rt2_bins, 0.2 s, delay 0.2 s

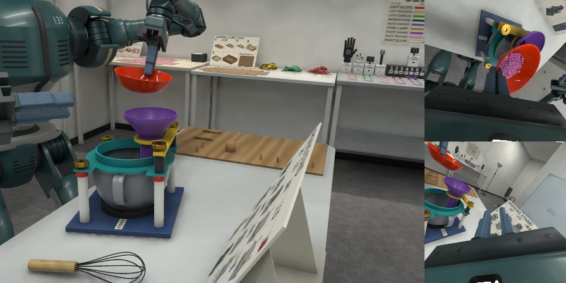R 569 -218 307, 24 97 -1, 69 -16 71, 20. L 359 154 308, 14 -40 -90, 57 -71 41, 3. Base. Camera 1096 -540 439, -58 76 -29, 79 62 4

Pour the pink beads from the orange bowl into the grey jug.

0 128 128 128 128 128 128 209 131 103 129 127 131 128 255 128 128 128
